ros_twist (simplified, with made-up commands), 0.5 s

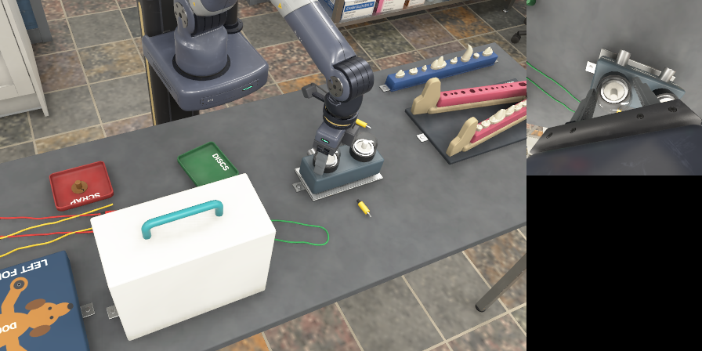R 580 47 942, -1 -1 -100, -49 87 0, 67. Camera 1081 -496 1756, -50 38 -78, 52 85 8

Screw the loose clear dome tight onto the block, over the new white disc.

twist: {linear: {x: 0.000, y: -0.001, z: -0.001}, angular: {x: 0.01, y: 0.01, z: 2.10}}
gripper: {position: 0.067}
